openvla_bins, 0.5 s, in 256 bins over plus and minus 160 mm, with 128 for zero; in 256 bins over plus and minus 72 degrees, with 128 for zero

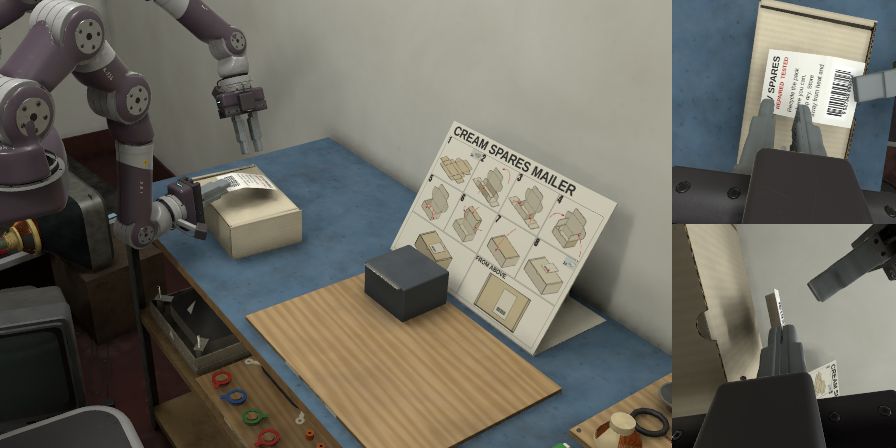R -239 -79 1700, 67 -40 63, -2 -86 -52, 0. L -183 -166 1742, 21 97 14, -88 25 -39, 19. Base. Camera 1673, 1 -86 -50

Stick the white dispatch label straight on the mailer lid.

127 142 139 128 128 128 0 140 171 129 128 127 128 52 128 128 128
